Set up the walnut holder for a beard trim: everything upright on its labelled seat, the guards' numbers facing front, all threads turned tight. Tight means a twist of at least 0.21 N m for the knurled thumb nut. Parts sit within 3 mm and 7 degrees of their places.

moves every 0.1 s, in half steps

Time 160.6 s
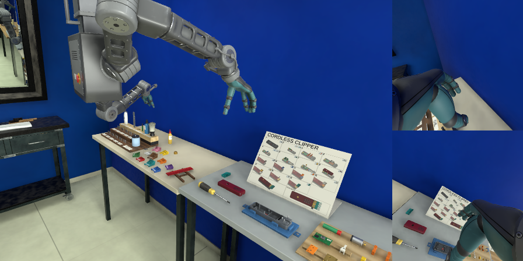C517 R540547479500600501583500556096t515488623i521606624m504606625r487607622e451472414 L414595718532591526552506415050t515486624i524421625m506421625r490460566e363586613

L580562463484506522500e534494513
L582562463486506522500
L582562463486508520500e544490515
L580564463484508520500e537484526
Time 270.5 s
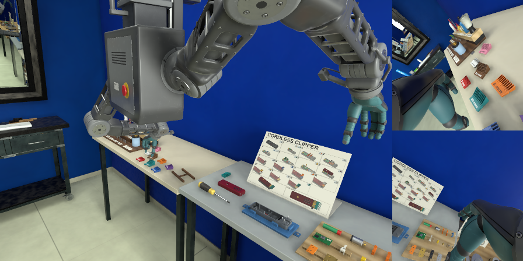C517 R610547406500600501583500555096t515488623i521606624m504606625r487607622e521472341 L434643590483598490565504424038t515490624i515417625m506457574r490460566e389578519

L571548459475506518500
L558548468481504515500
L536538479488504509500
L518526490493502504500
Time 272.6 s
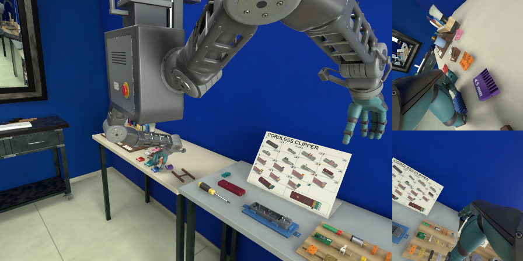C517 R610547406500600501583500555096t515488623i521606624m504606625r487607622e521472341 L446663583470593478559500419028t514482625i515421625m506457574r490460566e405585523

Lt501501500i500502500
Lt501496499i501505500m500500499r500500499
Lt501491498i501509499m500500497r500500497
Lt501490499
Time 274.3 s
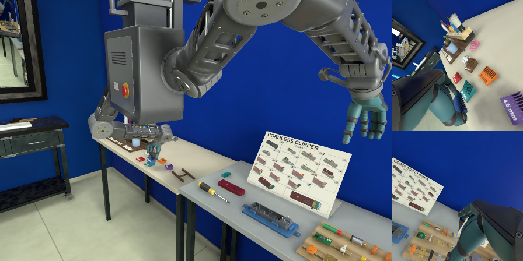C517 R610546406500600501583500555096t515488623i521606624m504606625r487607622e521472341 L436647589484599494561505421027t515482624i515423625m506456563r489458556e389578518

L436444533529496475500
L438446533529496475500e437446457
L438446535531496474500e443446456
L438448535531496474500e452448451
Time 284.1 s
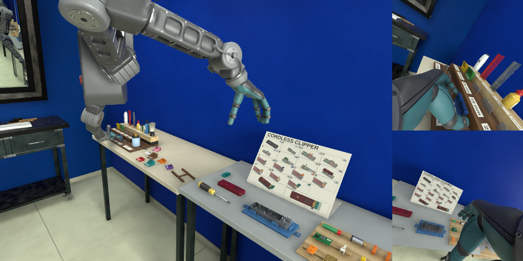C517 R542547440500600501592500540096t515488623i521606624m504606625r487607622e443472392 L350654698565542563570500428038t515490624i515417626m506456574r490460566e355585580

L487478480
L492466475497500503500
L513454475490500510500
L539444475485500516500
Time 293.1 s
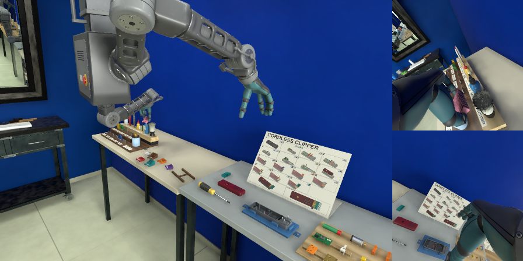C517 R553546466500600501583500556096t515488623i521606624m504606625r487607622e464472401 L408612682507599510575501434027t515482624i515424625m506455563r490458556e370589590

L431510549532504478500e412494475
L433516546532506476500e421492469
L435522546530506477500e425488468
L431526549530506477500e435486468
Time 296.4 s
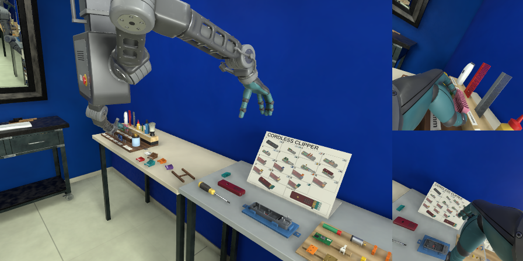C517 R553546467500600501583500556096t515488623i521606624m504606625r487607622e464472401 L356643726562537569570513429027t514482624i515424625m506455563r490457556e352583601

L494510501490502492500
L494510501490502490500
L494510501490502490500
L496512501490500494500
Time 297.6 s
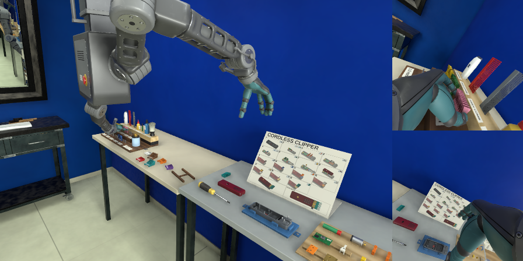C517 R553547467500600501583500556096t515488623i521606624m504606625r487607622e464472401 L355647727567538564569501428027t515482624i515424625m506455563r490457556e349579606

hold
hold
hold
hold
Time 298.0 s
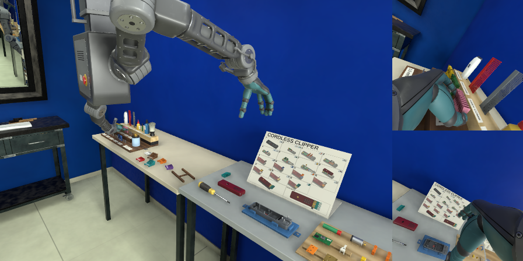C517 R553547467500600501583500556096t515488623i521606624m504606625r487607622e464472401 L355647727567538564569501428028t515483624i516424625m506455563r490457556e349579606

Lt500493499i501507499
Lt500499500i500501500
Lt500502500i500498500
L500500500t500504500i500496500
Lt500506500i500494500m500501502r500501502
Lm500501506r500501505
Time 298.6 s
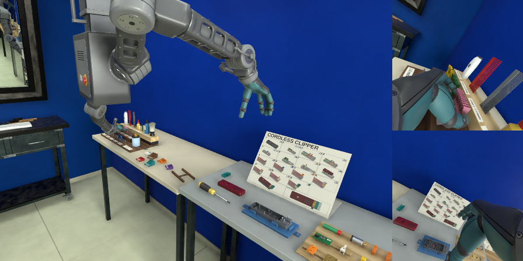C517 R553547467500600501583500556096t515488623i521606624m504606625r487607622e464472401 L355648727566539564569501428035t515488624i515418626m506456564r490458557e349579606

Lt500503500m500502507r500503506
Lm500500506r500502506
Lm500500505r500501505
L500498500
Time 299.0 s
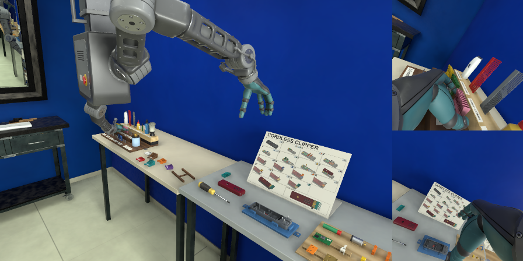C517 R553546467500600501583500556096t515488623i521606624m504606625r487607622e464472401 L355647727567539564569501428037t515490624i515417626m506457573r490460565e349579606

L498496498m500500502
L494494493
L489488486
L483480479498500500500
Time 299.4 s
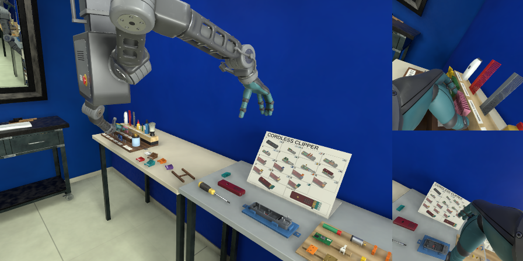C517 R553546467500600501583500556096t515488623i521606624m504606625r487607622e464472401 L353645725566539564569501428038t515490624i515417626m506457574r490460566e347580603

L480472474495500505500
L487468468488500511500
L498468466481500517500
L507468466476498522500
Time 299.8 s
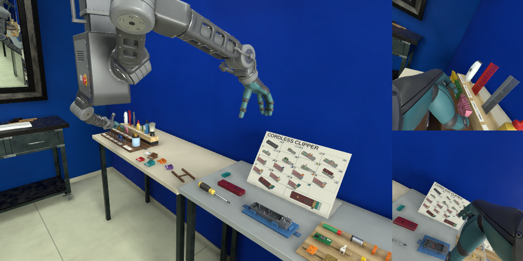C517 R553547467500600501583500556096t515488623i521606624m504606625r487607622e464472401 L351639718562551560569500428038t515490624i515417626m506457574r490460566e335578592

L510468465473498525500
L512468464473498525500
L510470465471500527500e433444503
L512472464471500527500e440442516
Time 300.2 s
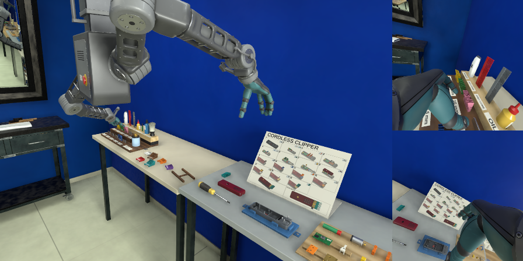C517 R553546466500600501583500556096t515488623i521606624m504606625r487607622e464472401 L353634710549572548571499429038t515490624i515417626m506457574r490460566e322570588

L513470466471500527500e450444524
L513472466471498525500e461452527
L513472466471498525500e470456531
L511472469473500525500e478462532
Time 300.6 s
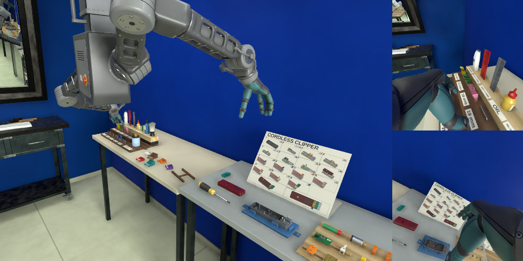C517 R553547467500600501583500556096t515488623i521606624m504606625r487607622e464472401 L355628702534588533572498431038t515490624i515417626m506457574r490460566e313560593

L511476475476500522500e486470530
L506482482483500516500e493480524
L504488489490500509500
L501496496495500503500
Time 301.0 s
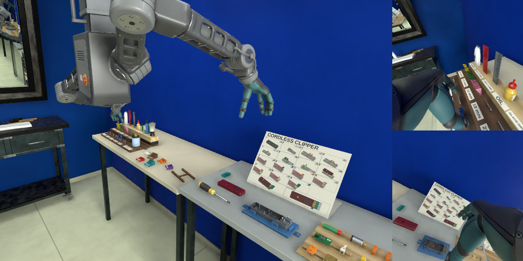C517 R553546467500600501583500556096t515488623i521606624m504606625r487607622e464472401 L356625698525594523572498431038t515490624i515417626m506457574r490460566e311555597

L500500500
hold
hold
B500498500
B501492500
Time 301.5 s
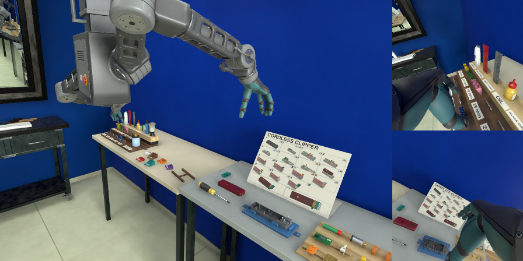C517 R553547466500600501583500556096t515488623i521606624m504606625r487607622e464472401 L356625698525594523572498431038t515490624i515417626m506457574r490460566e311555597

B503482500
B505472500
B506462500
B508453500
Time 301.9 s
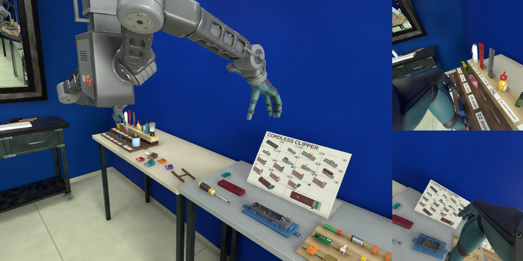C517 R560547459500600501583500556096t515488623i521606624m504606625r487607622e471472393 L363625691525594523572498431038t515490624i515417626m506457574r490460566e318555590

B510446500
B510440500
B511435500
B512431500
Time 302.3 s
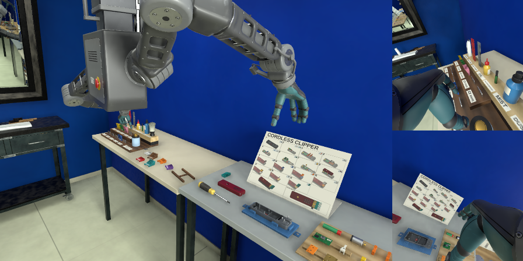C517 R577547441499600501583500556096t515488623i521606624m504606625r487607622e489472376 L380625673525594523572498431038t515490624i515417626m506457574r490460566e336555572

B512429500
B512429500
B512431500
B511433500
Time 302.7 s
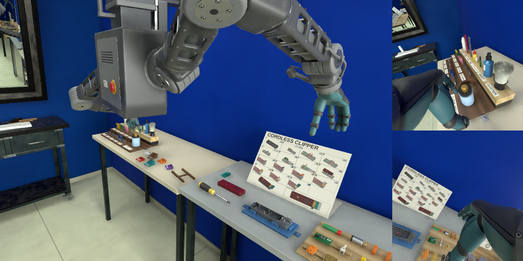C517 R598546420500600501583500556096t515488623i521606624m504606625r487607622e509472354 L401625651525594523572498431038t515490624i515417626m506457574r490460566e356555550

B511437500
B510443500
B508450500
B507458500
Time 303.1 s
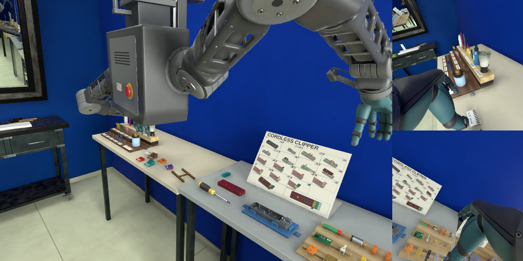C517 R615546402500600501583500556096t515488623i521606624m504606625r487607622e526472336 L418625633525594523572498431038t515490624i515417626m506457574r490460566e373555533

B506467500
B504477500
B502487500
hold
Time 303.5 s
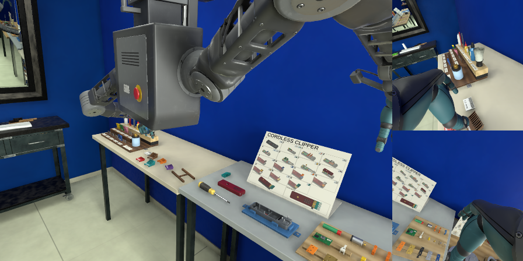C517 R623546394500600501583500556096t515488623i521606624m504606625r487607622e534472328 L425626625525594523572498431038t515490624i515417626m506457574r490460566e381555525

hold
hold
hold
hold
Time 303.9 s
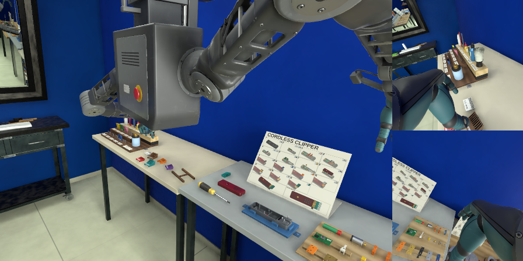C517 R622547394500600501583500556096t515488623i521606624m504606625r487607622e534472329 L425625626525594523572498431038t515490624i515417626m506457574r490460566e381555525

L503504495497500503500
L506512488492500508500
L510522479483498516500
L512530473478498521500
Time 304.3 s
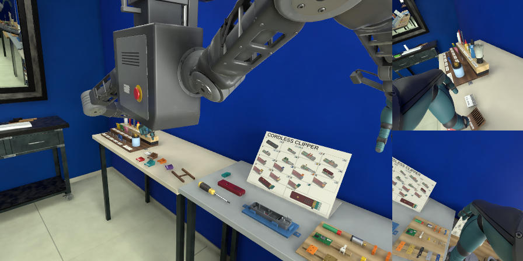C517 R622547394500600501583500556096t515488623i521606624m504606625r487607622e534472329 L426628623519597517573498431038t515490624i515417626m506457574r490460566e382555527

L514534470475498524500
L515538466471498525500e525502548
L515538466471498527500e530504549
L513536466471498527500e537510545
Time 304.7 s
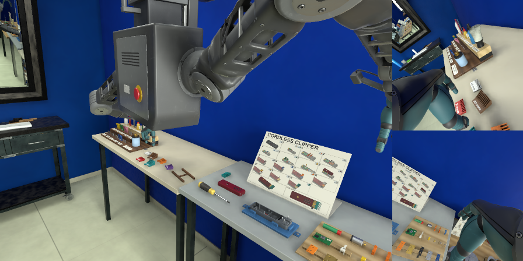C517 R622547394500600501583500556096t515488623i521606624m504606625r487607622e534472329 L428636616501600499574498433038t515490624i515417626m506457574r490460566e387556536

L512538464471498527500e541516538
L513538466471498525500e547520534
L515540466471498525500e550526532
L513540466473498525500
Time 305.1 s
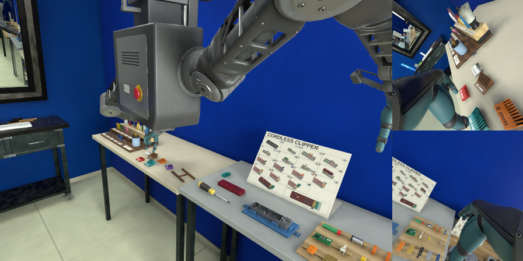C517 R622546394500600501583500556096t515488623i521606624m504606625r487607622e534472329 L430643609485597481575499434038t515490624i515417626m506457574r490460566e397560543

L512542471477498524500
L509542477480500519500
L507536486486500511500
L502526491493500506500
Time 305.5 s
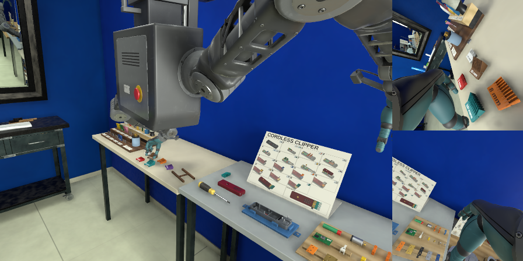C517 R623546394500600501583500556096t515488623i521606624m504606625r487607622e534472329 L432652602470589465576500435038t515490624i515417626m506457574r490460566e407566546

hold
L500504500
hold
hold
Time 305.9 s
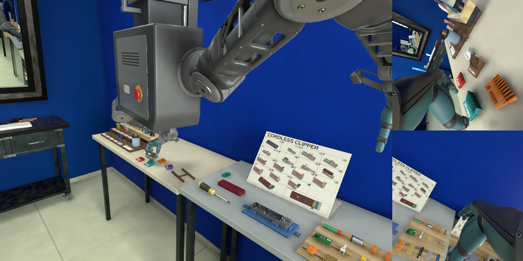C517 R622547394500600501583500556096t515488623i521606624m504606625r487607622e534472329 L432654602469588464576500435038t515490624i515417626m506457574r490460566e408567546

L500510500
L502520500
L502532500502502498500
L502538502
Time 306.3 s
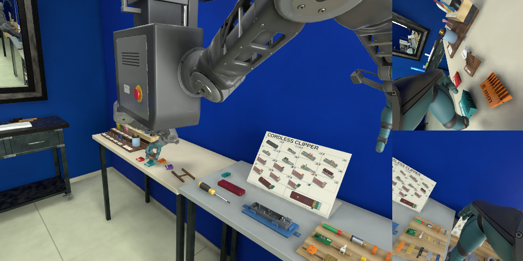C517 R623546394500600501583500556096t515488623i521606624m504606625r487607622e534472328 L432658602470589465575500434038t515490624i515417626m506457574r490460566e410569545

L500536500
L502526500
L500512500
hold
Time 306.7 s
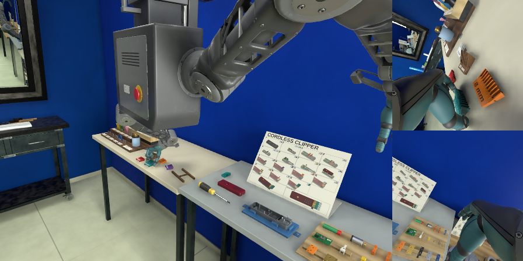C517 R622547394500600501583500556096t515488623i521606624m504606625r487607622e534472329 L432663602470589465575500434038t515490624i515417626m506457574r490460566e413571545

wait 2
Lt500494500i500506500
Lt500497500i500502500
Lt500493500i500506500m500500499r500500499
Lt500496500i500505500m500500501r500500501
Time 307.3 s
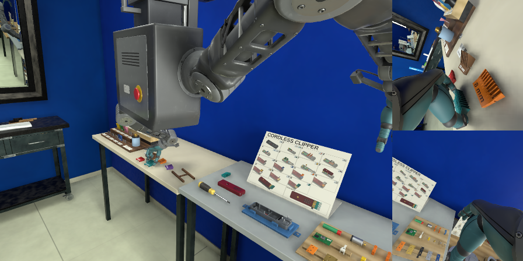C517 R622547394500600501583500556096t515488623i521606624m504606625r487607622e534472328 L432663602470589465575500434031t515485624i515421626m506457573r490460566e413571545

Lt500496500r500500501
Lt500499500i500502500
Lt500494499i500506499m500500499r500500499
Lt501489498i501511498m500500497r500500497
Lt501488498i501513498
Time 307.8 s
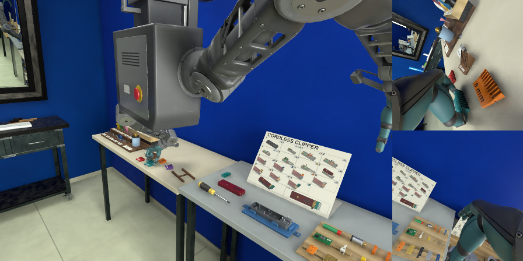C517 R622547394500600501583500556096t515488623i521606624m504606625r487607622e534472328 L432663602470589465575500434027t515483624i515424625m506457573r490460565e413571545

Lt500487498i501514498m500500497r500500497
Lm500500497r500500497
Lm500500497r500500497
L500498500t501487498m500500497r500500497
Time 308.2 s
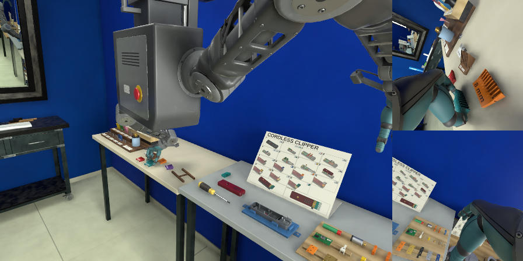C517 R622547394500600501583500556096t515488623i521606624m504606625r487607622e534472328 L432663602470589465575500434027t515483624i515425625m506457569r490460561e413571545

L500490500
L500480502m500500497r500499497
L497464507503502497500
L495450513510502491500m500500497r500499498
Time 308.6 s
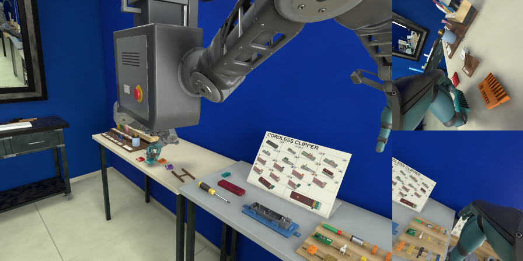C517 R623546394500600501583500556096t515488623i521606624m504606625r487607622e534472328 L432657603471590467575500433027t515483624i515425625m506457565r490459557e410569545

L491440525517502486500
L490438535524502480500m500499498r500499499e438454498
L490436539528504477500
L489438541530504477500
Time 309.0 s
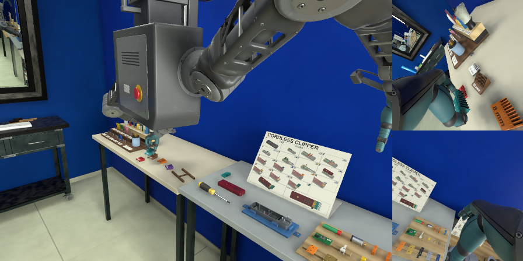C517 R622547394500600501583500556096t515488623i521606624m504606625r487607622e534472328 L431645611484597484573501432027t515483624i515425625m506456563r490458556e398560544

L489440541529504475500
L489438541531504474500
L489438541531504474500
L489440541532504476500
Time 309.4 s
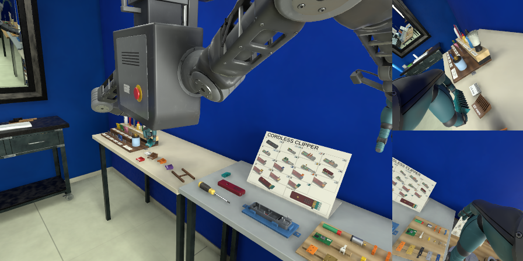C517 R622547394500600501583500556096t515488623i521606624m504606625r487607622e534472328 L429632620502600506572503430027t515483624i515425625m506456563r490458556e387553539

L489442541530504477500e468484466
L490446537528502477500e472488467
L492460528521502483500
L494474518514502489500
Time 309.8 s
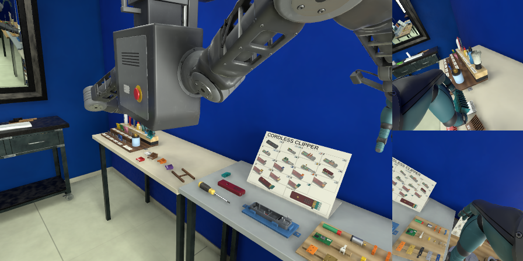C517 R622547394500600501583500556096t515488623i521606624m504606625r487607622e534472328 L428622628516596523571505430027t515483624i515425625m506456563r490458556e381551532

L498488509
hold
L500500502502500500500
L500500500
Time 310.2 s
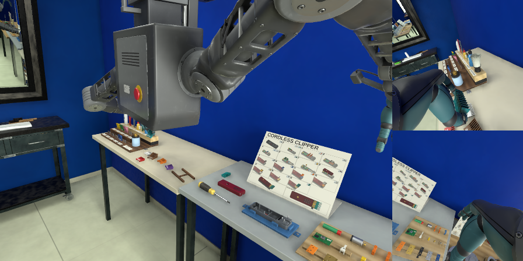C517 R622546394500600501583500556096t515488623i521606624m504606625r487607622e534472328 L427620629518595525571505429027t515483624i515425625m506456563r490458556e381551531

hold
B500501500
B499506500
B497516500
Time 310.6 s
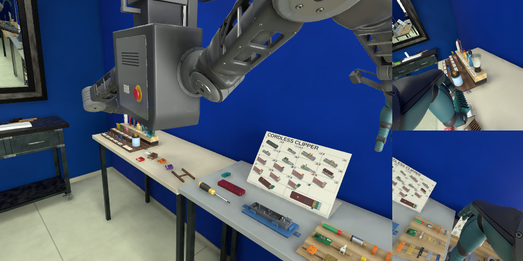C517 R622546395500600501583500556096t515488623i521606624m504606625r487607622e533472329 L427621629518595525571505429027t515483624i515425625m506456563r490458556e380551531

B495528500
B494539500
B492549500
B490557500
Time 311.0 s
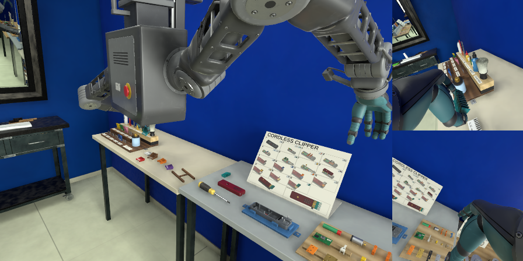C517 R610546407500600501583500556096t515488623i521606624m504606625r487607622e523472340 L415621642518595525571506429027t515483624i515425625m506456563r490458556e370551542

B489563500
B489566500
B489568500
Lt500487498m500499500r500499499 B488567500
